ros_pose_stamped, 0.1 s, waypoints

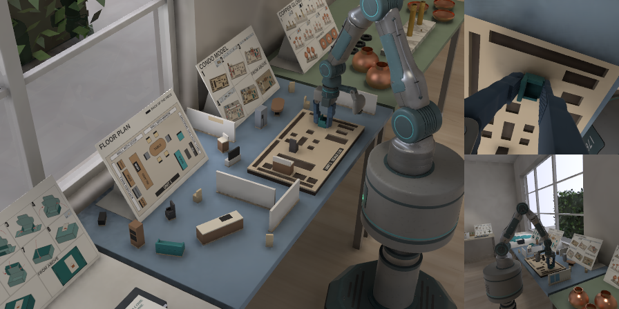R 351 -266 37, 0 0 -100, -97 26 0, 33. Base. Camera 127 1948 1463, 22 -78 -58, -97 -26 -1
pose: {position: {x: 0.3510, y: -0.2656, z: 0.0374}, orientation: {x: -0.610, y: 0.792, z: 0.001, w: 0.000}}
gripper: {position: 0.0328}
base: {forward: 0.0000, left: 0.0000, turn_left: 0.000}

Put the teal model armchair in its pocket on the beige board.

pose: {position: {x: 0.3518, y: -0.2653, z: 0.0373}, orientation: {x: -0.611, y: 0.792, z: 0.004, w: 0.001}}
gripper: {position: 0.0270}
